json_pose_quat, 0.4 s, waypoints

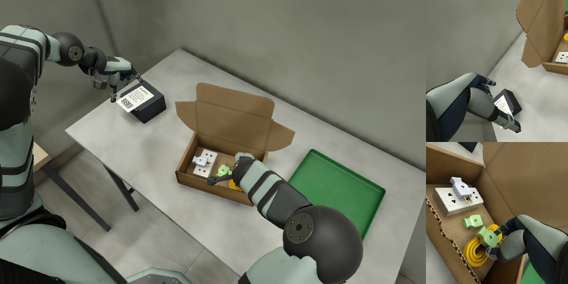R 530 -17 50, 1 0 -100, 85 52 1, 15, tips 13 21 104, 13 59 104, 6 37 60, -8 34 54. L 458 327 251, 0 0 -100, -100 0 0, 61, tips 13 11 103, 13 -89 104, 5 -37 62, -8 -34 55. Base. Camera 174 -203 769, 45 36 -81, 62 -78 -1
{"right": {"position": [0.530, -0.017, 0.050], "rotation": [0.004, 0.488, 0.873, 0.001], "gripper": 0.015, "thumb": [0.013, 0.021, 0.104], "index": [0.013, 0.059, 0.104], "middle": [0.006, 0.037, 0.060], "ring": [-0.008, 0.034, 0.054]}, "left": {"position": [0.458, 0.327, 0.251], "rotation": [0.001, 0.707, -0.707, -0.001], "gripper": 0.061, "thumb": [0.013, 0.011, 0.103], "index": [0.013, -0.089, 0.104], "middle": [0.005, -0.037, 0.062], "ring": [-0.008, -0.034, 0.055]}, "base": [0.000, 0.000, 0.000]}

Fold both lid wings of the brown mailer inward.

{"right": {"position": [0.511, -0.026, 0.101], "rotation": [-0.003, 0.520, 0.854, -0.013], "gripper": 0.026, "thumb": [0.012, 0.013, 0.104], "index": [0.013, 0.066, 0.106], "middle": [0.006, 0.037, 0.063], "ring": [-0.008, 0.033, 0.056]}, "left": {"position": [0.457, 0.327, 0.251], "rotation": [0.001, 0.707, -0.707, 0.000], "thumb": [0.013, 0.010, 0.103]}}
